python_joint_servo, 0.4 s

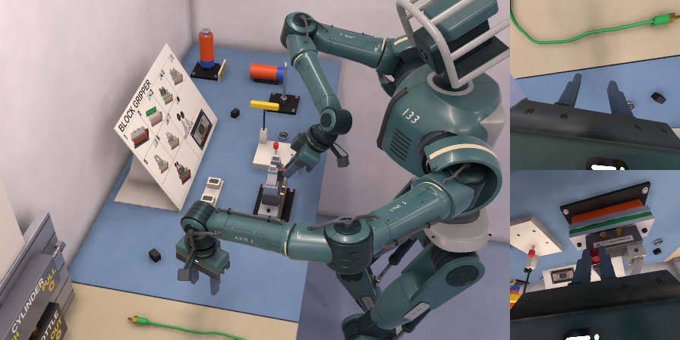R joints 102 14 -104 125 -112 91 -55, 375 -31 133, 49 -11 -87, 22 98 0, 15. L joints 94 38 -105 64 99 -80 81, 580 299 91, -1 0 -100, 83 -56 -1, 46. Torso joints 408. Base. Camera 498 1096 1161, -2 -74 -67, -100 2 2
right.servo_j([1.785, 0.251, -1.819, 2.189, -1.949, 1.590, -0.964])
right.gripper.move(0.015)
left.servo_j([1.644, 0.667, -1.836, 1.122, 1.721, -1.405, 1.412])
left.gripper.move(0.046)
torso.move(0.408)
base.move(0.000, 0.000, 0.000)

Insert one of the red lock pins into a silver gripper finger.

right.servo_j([1.784, 0.254, -1.819, 2.189, -1.954, 1.587, -0.964])
right.gripper.move(0.030)
left.servo_j([1.643, 0.666, -1.836, 1.120, 1.722, -1.405, 1.411])
